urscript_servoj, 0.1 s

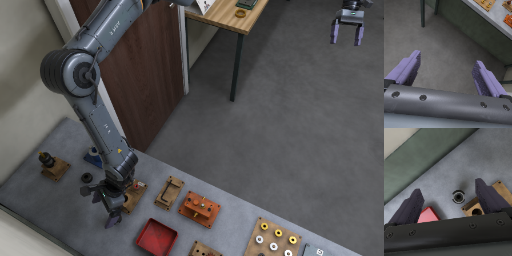R joints 146 92 142 86 -33 -26 30, 58 -734 1059, -25 -48 -84, -88 48 -1, 94. L joints 64 50 -85 64 -42 32 -133, 605 285 1203, 25 -70 -67, -90 -43 12, 94. Torso joints 771. Base. Camera 485 -853 2018, -27 48 -83, 89 45 -3
servoj([2.5523, 1.5971, 2.4765, 1.4968, -0.5800, -0.4611, 0.5248]) # right
rq_move(0) # right
servoj([1.1253, 0.8778, -1.4808, 1.1245, -0.7415, 0.5666, -2.3251]) # left
rq_move(0) # left
set_torso([0.771])
set_base([0.000, 0.000, 0.0000])

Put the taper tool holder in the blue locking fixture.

servoj([2.6683, 1.6572, 2.4346, 1.4538, -0.6867, -0.4602, 0.5920]) # right
set_base([0.000, 0.000, 0.0003])
